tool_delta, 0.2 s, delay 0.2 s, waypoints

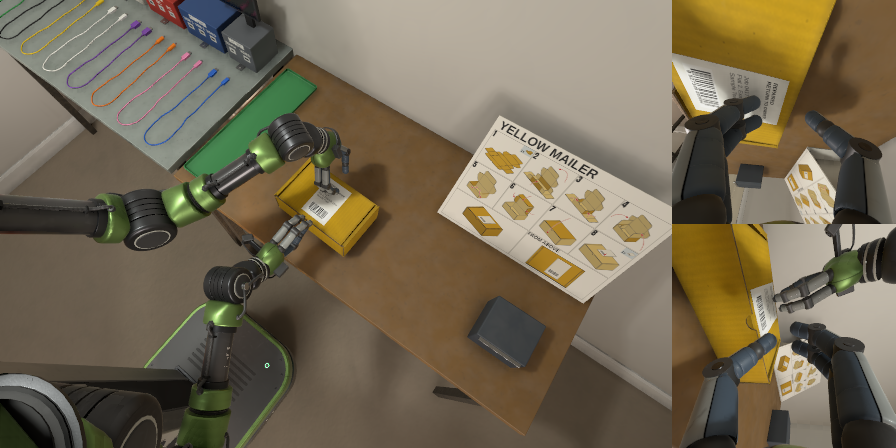R -92 841 337, 64 11 76, 7 -99 8, 15, tips 0 -17 145, 12 15 146, -12 15 147. L -7 853 473, 26 95 -16, 52 0 85, 48, tips 0 32 145, 12 -34 148, -12 -32 147. Base. Camera 1757, -1 93 38, 100 2 0

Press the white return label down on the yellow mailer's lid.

R461510465499501500501t500500500i500499500m500499499 L506472507500500500500t500500500i500502499m500500500 B499500500
